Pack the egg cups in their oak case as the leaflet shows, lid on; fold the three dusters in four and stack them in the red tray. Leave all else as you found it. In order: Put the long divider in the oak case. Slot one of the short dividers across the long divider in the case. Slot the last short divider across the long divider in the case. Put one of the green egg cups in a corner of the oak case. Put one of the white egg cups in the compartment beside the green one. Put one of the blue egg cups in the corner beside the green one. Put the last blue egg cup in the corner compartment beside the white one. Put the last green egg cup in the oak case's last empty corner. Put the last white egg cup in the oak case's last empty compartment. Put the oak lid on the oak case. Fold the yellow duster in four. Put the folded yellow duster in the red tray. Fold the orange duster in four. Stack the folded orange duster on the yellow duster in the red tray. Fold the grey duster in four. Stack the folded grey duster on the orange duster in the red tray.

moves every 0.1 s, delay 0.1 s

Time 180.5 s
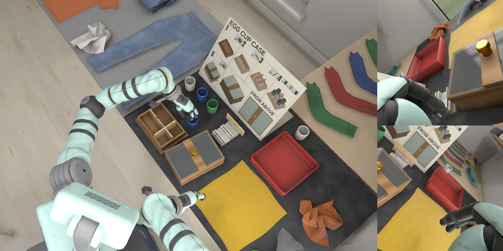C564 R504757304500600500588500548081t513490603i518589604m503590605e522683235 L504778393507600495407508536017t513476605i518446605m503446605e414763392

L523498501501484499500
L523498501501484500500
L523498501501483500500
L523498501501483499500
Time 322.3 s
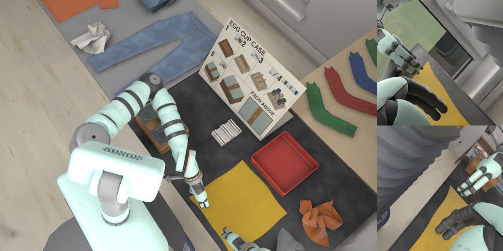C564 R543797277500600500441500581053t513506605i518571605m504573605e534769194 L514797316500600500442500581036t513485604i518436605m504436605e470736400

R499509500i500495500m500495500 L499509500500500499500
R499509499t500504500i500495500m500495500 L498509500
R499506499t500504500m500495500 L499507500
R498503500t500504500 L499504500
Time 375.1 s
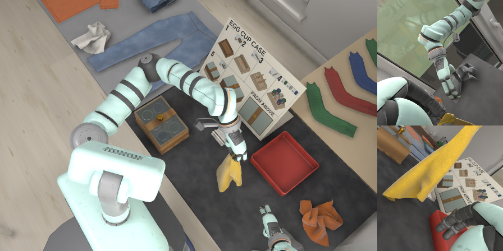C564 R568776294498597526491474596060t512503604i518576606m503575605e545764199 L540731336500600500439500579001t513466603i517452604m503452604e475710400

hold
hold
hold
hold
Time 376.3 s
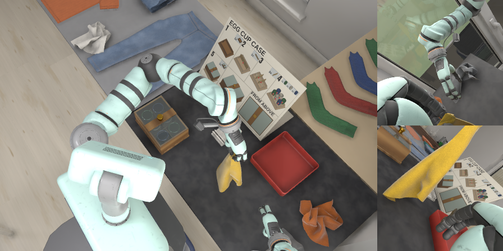C564 R568776294498597526491474596060t512503604i518576606m503575605e545764199 L540731336500600500439500579001t513466603i517452604m503452604e475710400

hold
R498499503500502503500
R497498506501504507500t500501500i500499500
R497498509501506509500
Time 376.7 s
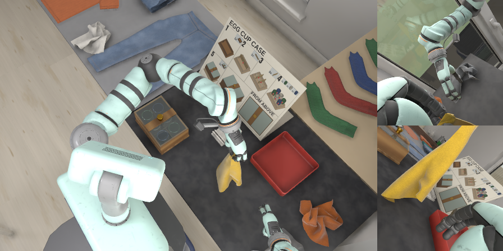C564 R568776295495596526494474596060t512503604i518576606m503575605e545764199 L540731336500600500439500579001t513466603i517452604m503452604e475710400

R496498511501508511500m500499500
R496497512502509513500i500499500
R496497512502509513500t500501500
R495498512501509513500t500505500i500499500m500499500
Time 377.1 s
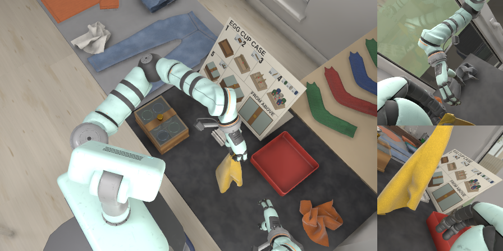C564 R566776300481594529511472596058t512504604i518575606m503575606e546765202 L540731336500600500439500579001t513466603i517452604m503452604e475710400

R495498512501509513500t500501500m500499500
R496498512502509512500t500503500i500499500m500499500e499508510
R496498512502508512500t500499500i500499500m500499500e498509510
R495498512502508513500
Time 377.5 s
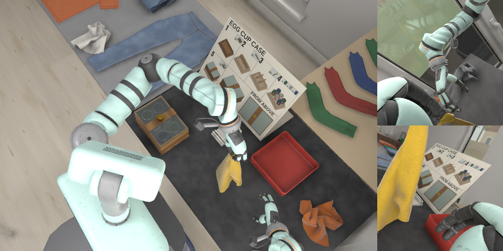C564 R564775306465587535530475592055t513507604i518574606m503574606e546768206 L540731336500600500439500579001t513466603i517452604m503452604e475710400

R495498512502509513500t500499500i500499500m500499500
R496498511501509512500t501500500
R495498511501509512500t500501500i500498500m500499500
R495499512502509513500t500504500m500499500
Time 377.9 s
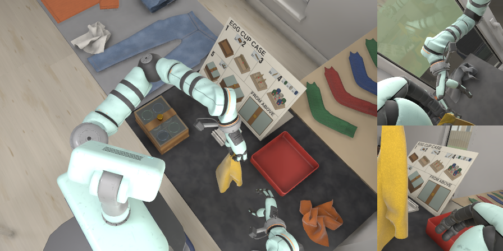C564 R562775311455580541545481587054t513506604i518573606m503573606e546770208 L540731336500600500439500579001t513466603i517452604m503452604e475710400

R495499512502509513500t500501500m500499500
R495499511502509512500t500503500i500499500m500498500
R495498511502509512500t500501500i500501500m500500499
R495498511501508513500t500499500i500499500m500499500
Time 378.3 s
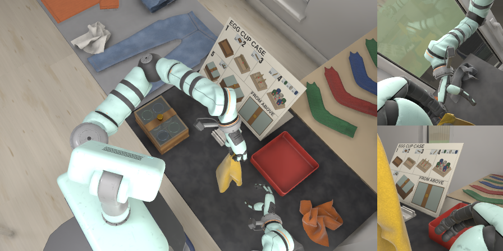C564 R560775317447569550560489579051t513508604i518571606m503572606e544773211 L540731336500600500439500579001t513466603i517452604m503452604e475710400

R495499511501508512500t500499500
R496499509501507510500m500499500
R497498506501505507500
R498498503
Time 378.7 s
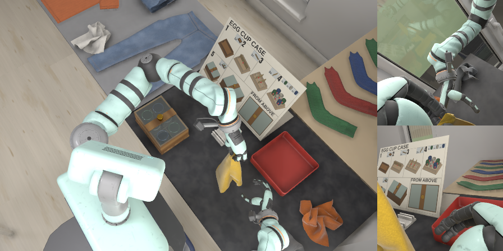C564 R558774321442558556569499572050t513508604i518571606m503571605e543775214 L539731336500600500439500579001t513466603i517452604m503452604e475710400

hold
hold
R496501502t500501500e496506505
R493505505t500502500i500498500m500499500e494508507
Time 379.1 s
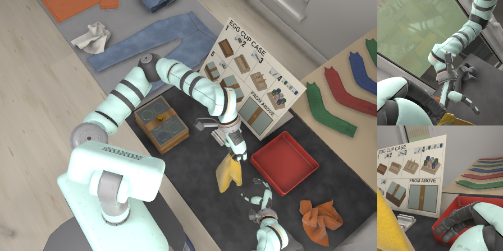C564 R558775322442557557570500571050t513508604i518571606m503571605e542777216 L540731336500600500439500579001t513466603i517452604m503452604e475710400

R490508508t500505500
R488510510t500502500m500498500
R487511511t500503500i500498500
R487510511t500508499i500495499m500497499
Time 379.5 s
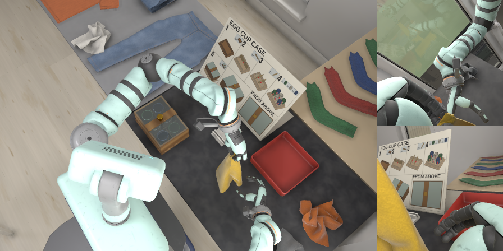C564 R553780326441557557570500572045t513511604i518569606m504569605e538780219 L539731336500600500439500579001t513466603i517452604m503452604e475710400

R490508508t500501500i500499500m500499500
R493505505t500498500
R496502502
hold
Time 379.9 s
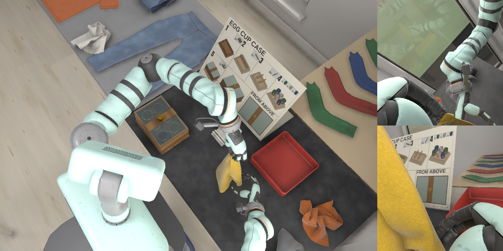C564 R550783329441557557570500572042t513513604i518567606m504568605e536782221 L539731336500600500439500579001t513466603i517452604m503452604e475710400

R499498500
R499498500t500503500i500497500m500497500
Rt500503500i500498500m500499500
Rt500509499i500494499m500497499
Rt500501500i500499500m500499500
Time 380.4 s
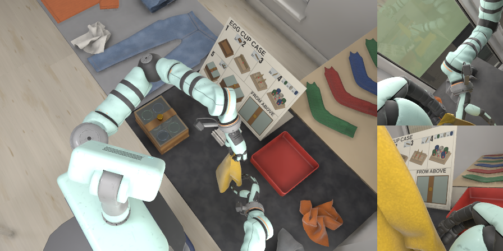C564 R550783329442557557570500572040t513514604i518566606m504566605e536782221 L539731336500600500439500579001t513466603i517452604m503452604e475710400

Rt500506499i500495499m500497500
Rt500498500i500501500
Rt500501500i500498500
Rt500498500i500501500m500501500
Rt500504500i500497500m500499500
Rt500500501i500499500m500498500
Rt500502500i500499500m500499500
Rt501509498i500494499m500497499
Rt500501500i500501500m500500501
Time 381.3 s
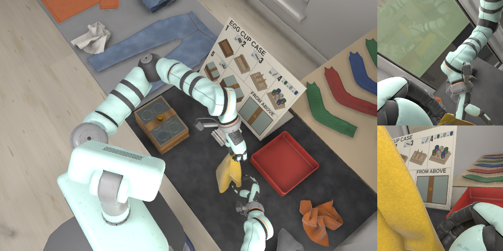C564 R550783329442557557570500572031t513518604i518561605m504562605e536782221 L539731336500600500439500579001t513466603i517452604m503452604e475710400

Rt500505499i500497500m500498500
Rt500510498i500493499m500496500
Rt501516495i499489497m500494498
Rt501514496i499490497m500494498
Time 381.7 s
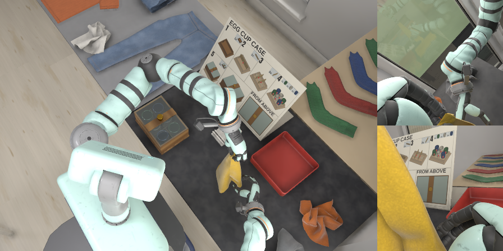C564 R550783329442557557570500572021t513525603i518557605m504560605e536782221 L539731336500600500439500579001t513466603i517452604m503452604e475710400

Rt501510497i500493498m500495499
Rm500496500
Ri500495499m500497500
Rt500506499i500494499m500497500
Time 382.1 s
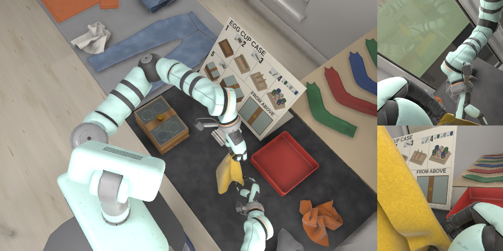C564 R550783329442557557570500572002t514537600i518549603m504553604e536782221 L539731336500600500439500579001t513466603i517452604m503452604e475710400

Rt500506498m500497499
Rt501507498i500493498m500497500
Rt501508497i499492497m500496499
hold
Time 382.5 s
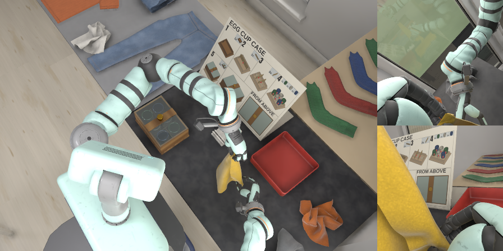C564 R550783329442557557570500572001t514537601i518549604m504551603e536782221 L539731336500600500439500579001t513466603i517452604m503452604e475710400

Ri499491497
Rt501509497m500497499
hold
Ri500490497m500496499
Rt501510496
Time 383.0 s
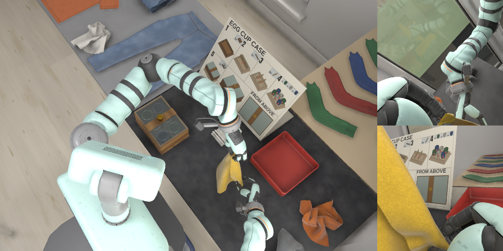C564 R550783329442557557570500572000t514537602i517549604m503550604e536782221 L539731336500600500439500579001t513466603i517452604m503452604e475710400

hold
Ri500489496m500496499
hold
Rt501511495m500495498
R499497500 L499497499
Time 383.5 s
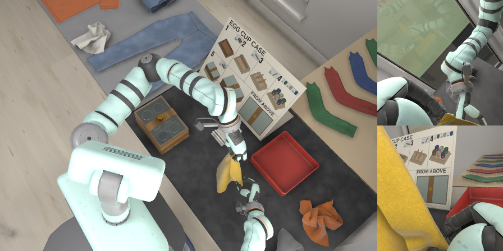C564 R550783329442557557570500572000t514536602i518548605m503550605e536782221 L539731336500600500439500579001t513466603i517452604m503452604e475710400

R499492500501501500500e506489496 L498492499e499495498
R499485499e511475492 L498485499e496485497
R498478499500500499500e513465492 L497478499500501499500e494476495
R498474499e514462494 L497474499e494473495
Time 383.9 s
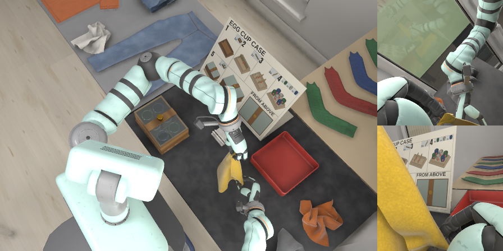C564 R550779329442557558571499571000t514536602i518548605m503549604e538777219 L539728336500600500439500579001t513466603i517452604m503452604e474706400

R499473499e512464495 L498473499e495473494
R499477500e508468497 L500477500e496477494
R500480500e505471498 L500480500e496480495
R500480500e504472498 L499481500e496481495
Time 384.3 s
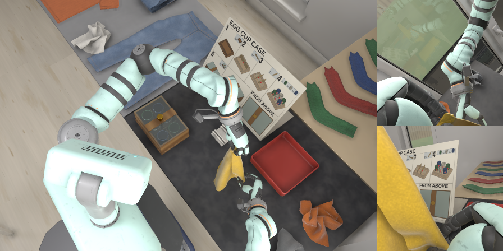C564 R550768329442558558570499571000t514536602i518548605m503549604e543762216 L539717335501600500440500580001t513466603i517452604m503452604e471694397

R499479500e504471498 L499480500e497480495
R498479500e504470498 L499479500e497479495
R498480499e503471499 L499480500e497480495
R499481500e504471499 L499481500e497481496
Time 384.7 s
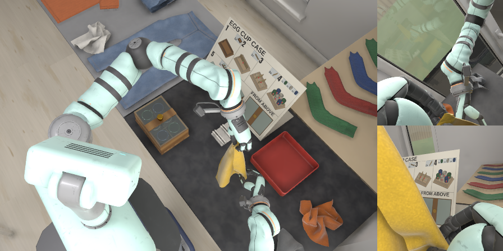C564 R550760329442557558570499571000t514536602i518548605m503549604e545749215 L539708335501600500440500580001t513466603i517452604m503452604e470685395

R499482500500500501500e504471499 L499482501e498482496
R500487500e503473499 L500487501e498486496
R500494500e503482500 L500494500500499500500
Re503493500
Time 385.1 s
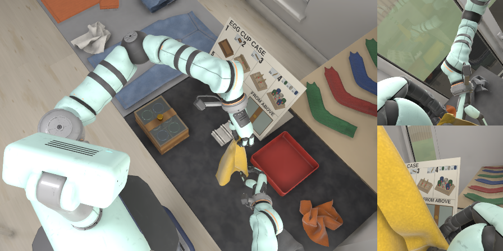C564 R550752329442557558570499571000t514536602i518548605m503549604e546735214 L540701336501600500439500580001t513466603i517452604m503452604e468676393

L499499501500500500500
L499497501
hold
hold
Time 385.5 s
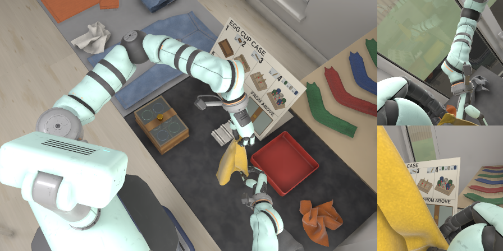C564 R550753329442557558570500571000t514536602i518548605m503549604e547735214 L540701336500600500439500579001t513466603i517452604m503452604e468677394

hold
hold
hold
hold
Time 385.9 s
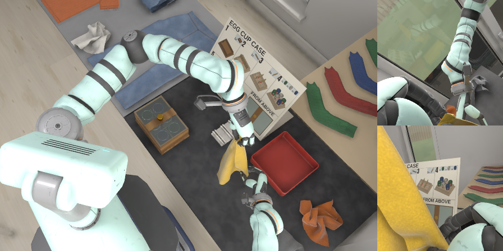C564 R550753329442557558570500571000t514536602i518548605m503549604e547735214 L540701336500600500439500579001t513466603i517452604m503452604e468676394

hold
hold
hold
hold
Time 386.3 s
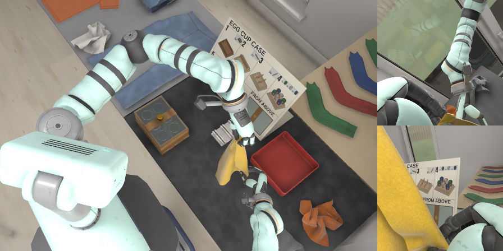C564 R550753329442557558570500571000t514536602i518548605m503549604e547735214 L540701336500600500439500579001t513466603i517452604m503452604e468676394

hold
hold
hold
hold
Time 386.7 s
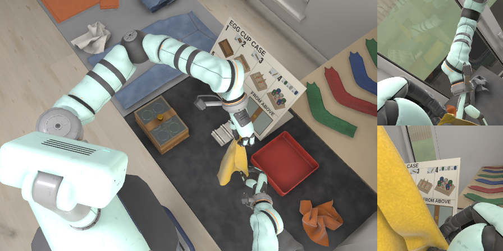C564 R550753329442557558570500571000t514536602i518548605m503549604e547735214 L540701336500600500439500579001t513466603i517452604m503452604e468676394

hold
hold
hold
hold
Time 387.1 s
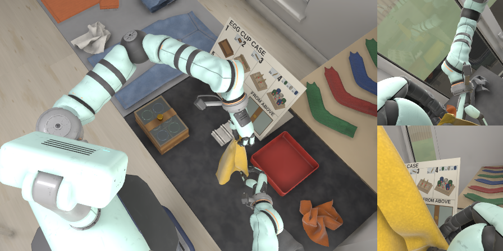C564 R550753329442557558570500571000t514536602i518548605m503549604e547735214 L540701336500600500439500579001t513466603i517452604m503452604e468676394

R502500497498500498500 L499501501
R506501495496500497500 L499504502
R511501492495500496500 L500507504
R514501490494501494500 L500509505
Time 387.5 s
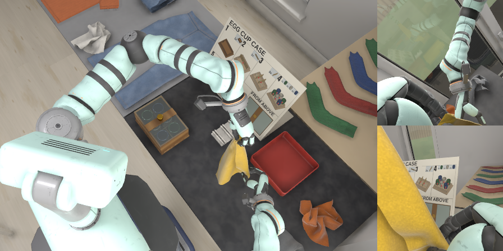C564 R552753328443560556570500571000t514536602i518548605m503549604e548733214 L540702336500600500439500579001t513466603i517452604m503452604e468677394

R514501490493501493500 L500510505
R514499490493500493500 L500511505
R514498490493500493500 L500511505
R513498491493501493500 L500510505
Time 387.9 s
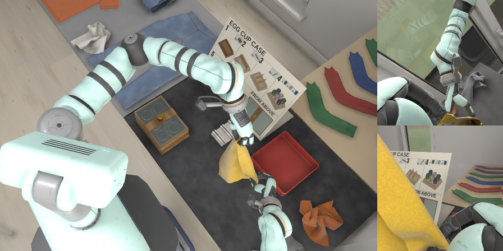C564 R559755323450570550571500571000t514537602i518548605m503549604e551729212 L540707339500600500439500579001t513466603i517452604m503452604e467681395

R512497491492501493500 L500510506
R512496491492500493500 L500510506
R512495492493500494500 L500510506
R511494493493501494500 L501510505
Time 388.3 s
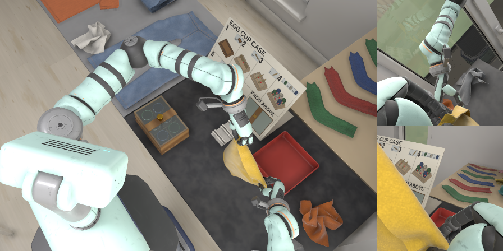C564 R565754319458581542571500570000t514537602i518548605m503549604e554723211 L541713341500600500439500579001t513466603i517452604m503452604e466684395

R510493493493501493500 L501511505
R510492494493500493500 L500511505
R509491494493500493500 L500510505
R508491495493501493500 L500510505
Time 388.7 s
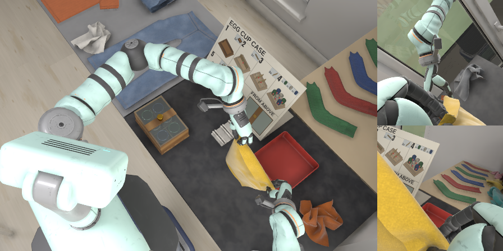C564 R571752316467588534572501569000t514537602i518548605m503549604e557718211 L542718344500600500439500579001t513466603i517452604m503452604e465688395

R508491496493501493500 L500510505
R507490497493500494500 L500511506
R506489497493500494500 L500511506
R506488498492500493500 L500510505
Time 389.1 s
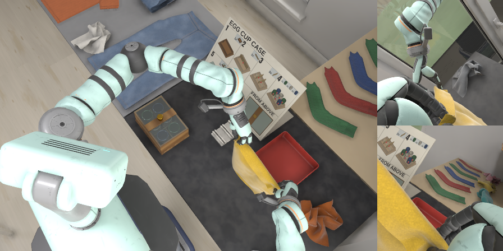C564 R576749314477595523573501569000t514537602i518548605m503549604e560712214 L543724347500600500439500579001t513466603i517452604m503452604e464692396

R505488499492501493500 L500510505
R504488500493501493500 L500510506500500501500
R503488500493500493500 L500510505
R503487501493500494500 L500511505
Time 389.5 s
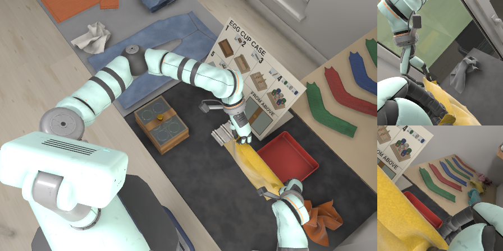C564 R579745313487598514573500568000t514537602i518548605m503549604e562709216 L543729349500600500439500579001t513466603i517452604m503452604e464695395

R502486502493500494500 L500511506
R501487503493501493500 L500510505
R500489503494501494500 L500507504
R499492502496500496500 L500505503
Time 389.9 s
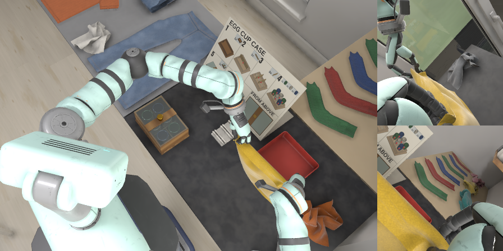C564 R580740313497600503574500568000t514537602i518548605m503549604e565705222 L544734351499600500439500579001t513466603i517452604m503452604e464698395

R499495500
hold
hold
hold
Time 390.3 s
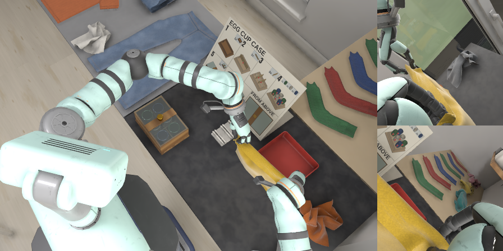C564 R581738314500600500574500568000t514537602i518548605m503549604e565703223 L544736352499600500439500579001t513466603i517452604m503452604e463699395

hold
hold
hold
hold
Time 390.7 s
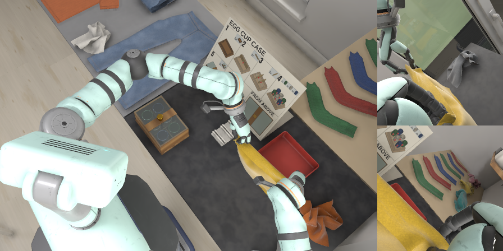C564 R581738314500600500574500568000t514537602i518548605m503549604e565703223 L544736352499600500439500579001t513466603i517452604m503452604e463699395

hold
hold
hold
hold
